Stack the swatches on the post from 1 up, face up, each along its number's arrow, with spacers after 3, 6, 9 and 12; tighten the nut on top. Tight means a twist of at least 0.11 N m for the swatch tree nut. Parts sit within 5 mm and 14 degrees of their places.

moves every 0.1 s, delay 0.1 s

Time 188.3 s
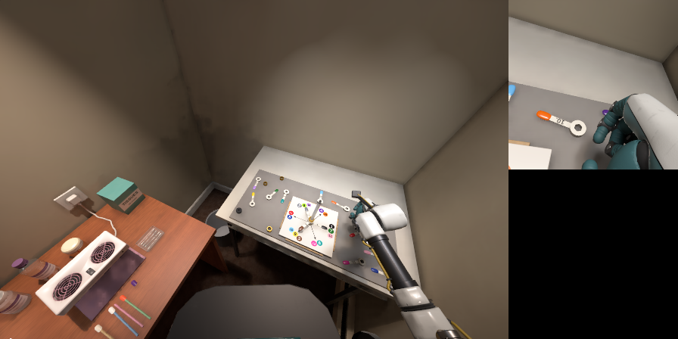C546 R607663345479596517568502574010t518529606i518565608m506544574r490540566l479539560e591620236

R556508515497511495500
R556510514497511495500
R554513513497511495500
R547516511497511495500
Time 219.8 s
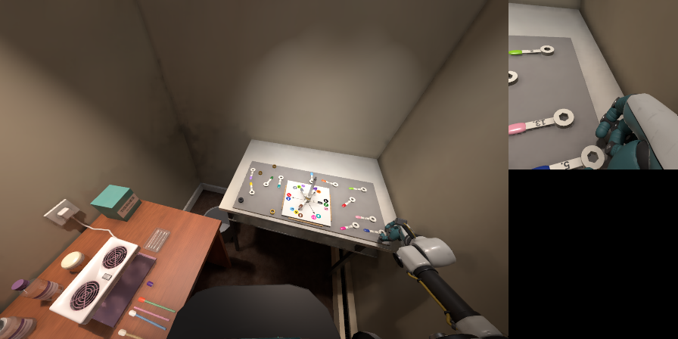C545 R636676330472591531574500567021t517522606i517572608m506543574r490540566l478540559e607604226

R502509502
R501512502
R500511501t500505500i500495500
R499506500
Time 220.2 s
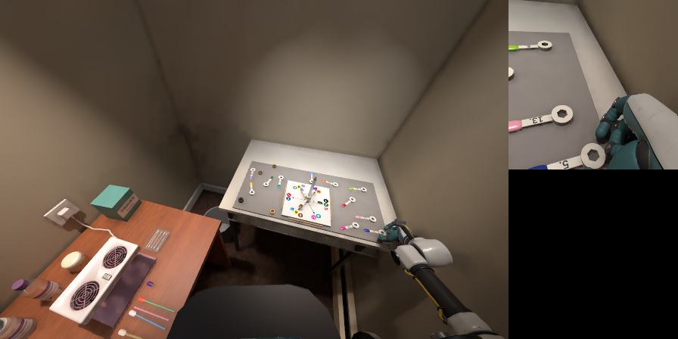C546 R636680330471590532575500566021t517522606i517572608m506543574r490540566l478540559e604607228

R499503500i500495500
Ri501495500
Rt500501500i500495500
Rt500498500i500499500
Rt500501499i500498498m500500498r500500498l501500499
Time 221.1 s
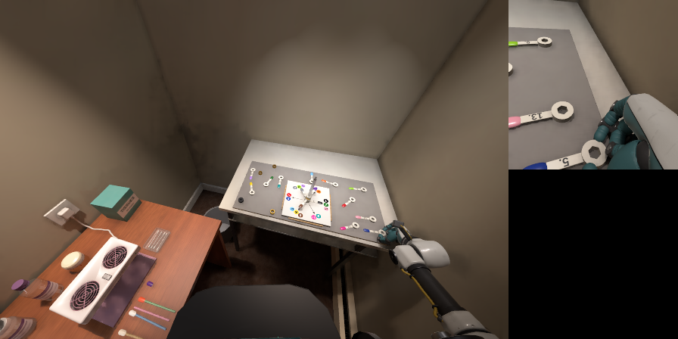C546 R637681330472591532575500566013t517526606i518566607m507544572r490540563l479540557e603609229

R498493500r500501498
R499487500
R499481500
R495474505499500500500
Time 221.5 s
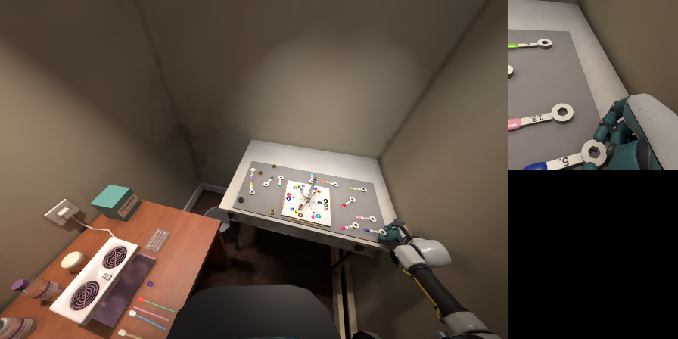C546 R636680330472591532575500566013t517527607i517566608m507544569r490541561l479540555e604608228

R485470513498501499500
R475465521
R466462525499501499500
R461461526499501499500t500502499i500496499
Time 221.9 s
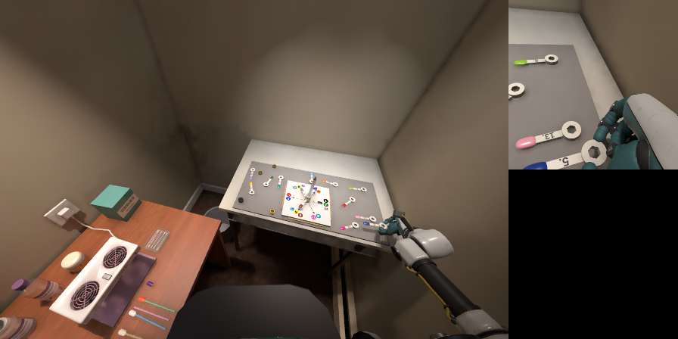C545 R632669334473591531575501566012t517527606i517566608m507544569r490541561l479540555e608603227

R457461525
R457462524i501496499m500500499
R456462522t500503498i501495498m500500498r500501499l500501499
R456462521501500501500m500501498r500501498
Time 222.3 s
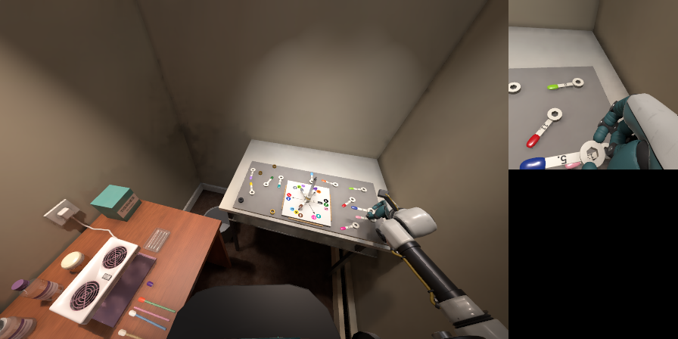C546 R617655344474592530576500565012t517527607i517565608m507544568r490541561l479540555e605607232

R455462519m500501498r500501498l500501498
R454462519502500501500r500500498
R453462518502500501500t500501499i501496499r500500499
R453464519502500501500m500499501r500500501l501500501
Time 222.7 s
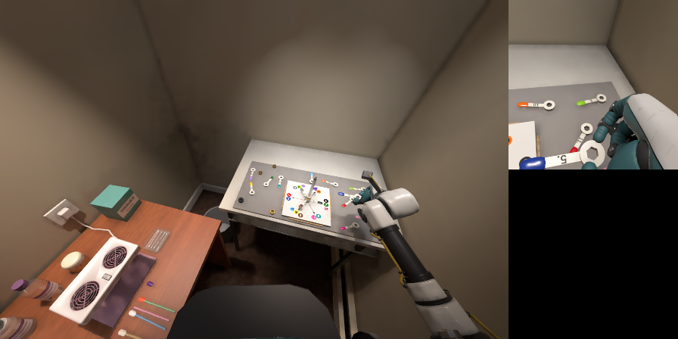C546 R601641351473591532576500564013t517527607i518566608m507545566r490542559l478541553e596616240

R452466520502501502500i500496499
R451472523
R449479526
R451490527500501500500
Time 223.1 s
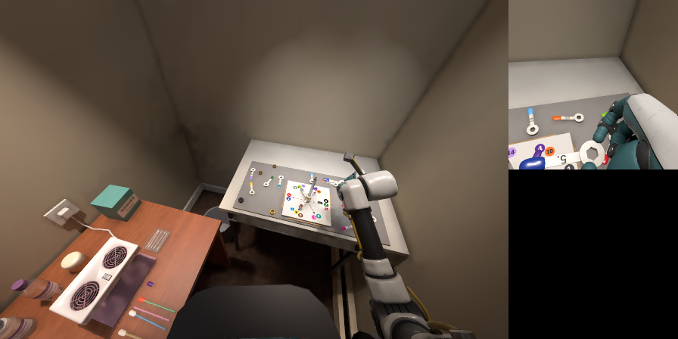C546 R585630357472590534577500564012t518527607i518565608m507544567r490542560l479541554e574626255

R456501526499502500500
R466511520498502499500
R477515514
R487513507499501499500
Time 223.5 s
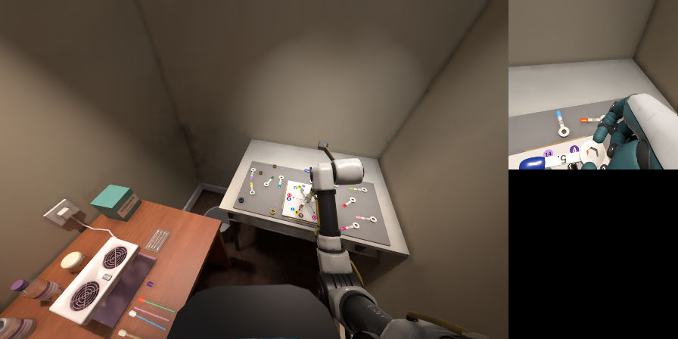C546 R567628368472590534578501562012t518527607i517565608m507544567r490542560l479541554e550627268

hold
hold
hold
hold
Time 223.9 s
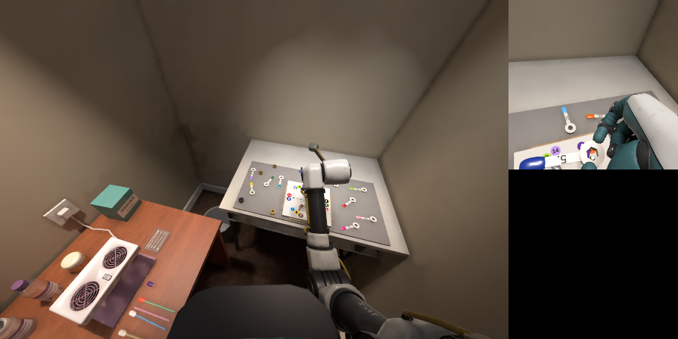C546 R564632370473591533579501562012t518527607i517565608m507544567r490542560l479541554e545627269

hold
hold
hold
R500498499
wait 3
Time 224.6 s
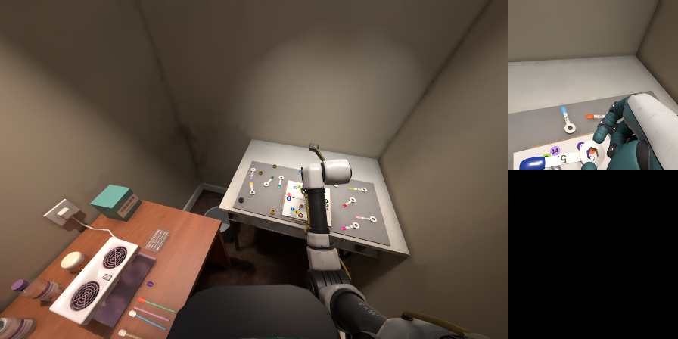C546 R564632370473591533579501561012t518527607i517565608m507544567r490542560l479541554e545627269

R499495499
R499492499
hold
hold
hold
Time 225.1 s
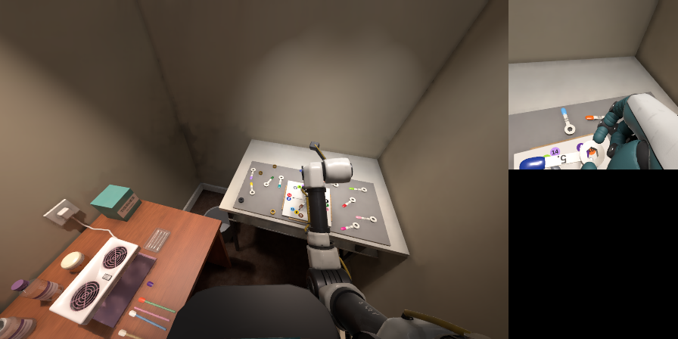C546 R564630370473591533579501561012t518527607i517565608m507544567r490542560l479541554e545627270

B500500501
B495501511
B487503528
R498497497 B480505546
B476506554
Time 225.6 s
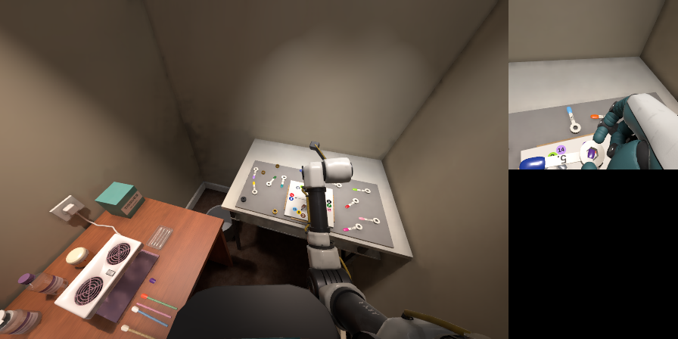C546 R564631369473591533579501562012t518527607i517565608m507544567r490542560l479541554e544627268

B477506551
B482504539
B492502520
hold
